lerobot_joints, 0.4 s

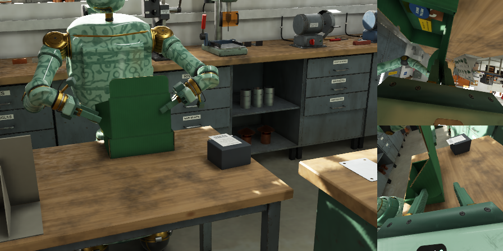R joints 59 24 -16 71 128 -116 -27, 603 -164 172, 4 87 -50, 100 -3 2, 63. L joints 70 25 -42 66 133 -97 -37, 607 82 171, -5 -86 -51, 100 -6 0, 8. Torso joints 257. Base. Camera 2147 -377 644, -89 32 -32, 35 94 -2
{"right_j1.pos": 58.9, "right_j2.pos": 23.7, "right_j3.pos": -15.5, "right_j4.pos": 71.1, "right_j5.pos": 128.3, "right_j6.pos": -116.2, "right_j7.pos": -27.2, "right_grip.pos": 57, "left_j1.pos": 69.8, "left_j2.pos": 24.6, "left_j3.pos": -41.8, "left_j4.pos": 66.4, "left_j5.pos": 133.3, "left_j6.pos": -97.5, "left_j7.pos": -36.6, "left_grip.pos": 7, "t1.pos": 257.0, "forward.pos": 0.0, "left.pos": 0.0, "turn_left.pos": 0.0}

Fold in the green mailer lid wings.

{"right_j1.pos": 57.6, "right_j2.pos": 19.8, "right_j3.pos": -17.5, "right_j4.pos": 75.6, "right_j5.pos": 123.2, "right_j6.pos": -111.4, "right_j7.pos": -25.0, "right_grip.pos": 51, "left_j1.pos": 69.5, "left_j2.pos": 24.8, "left_j3.pos": -41.7, "left_j4.pos": 67.1, "left_j5.pos": 132.4, "left_j6.pos": -96.4, "left_j7.pos": -36.2, "left_grip.pos": 0, "t1.pos": 256.9, "forward.pos": -0.1, "left.pos": 0.2, "turn_left.pos": 0.0}
